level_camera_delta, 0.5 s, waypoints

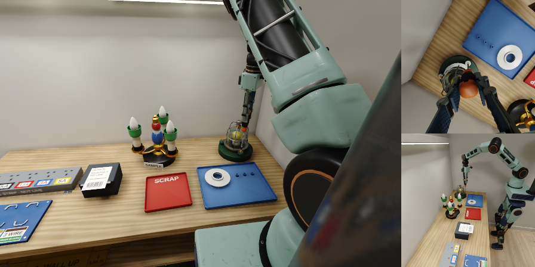R 203 339 725, 0 100 0, -53 0 -85, 31. Base. Camera 580, 1 51 86, 100 -2 0

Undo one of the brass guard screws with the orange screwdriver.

R500510498500559500469 B500500500
